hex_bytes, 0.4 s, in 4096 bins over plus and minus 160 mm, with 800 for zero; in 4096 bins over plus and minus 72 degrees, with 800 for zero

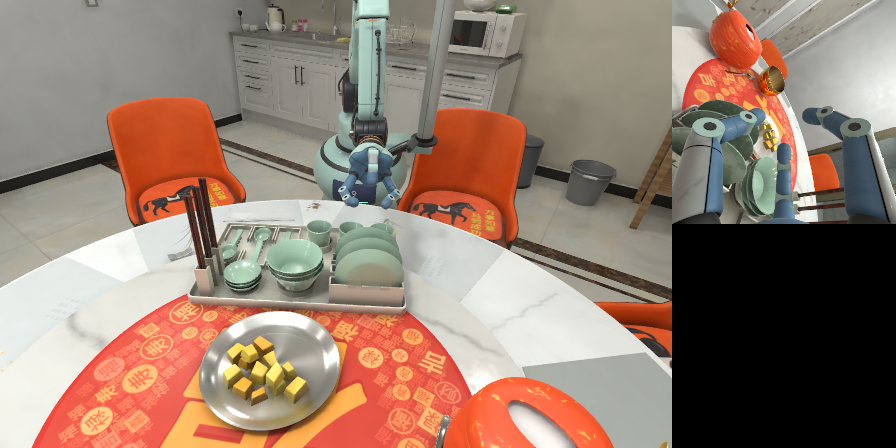R 70 321 609, -7 12 -99, -86 -50 0, 49, tips 0 -33 146, 28 16 146, -28 16 146. Base. Camera 569, 1 54 84, 100 -2 0

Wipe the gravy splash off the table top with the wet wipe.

800800800800800800A718008008008008008008008008007D9722825
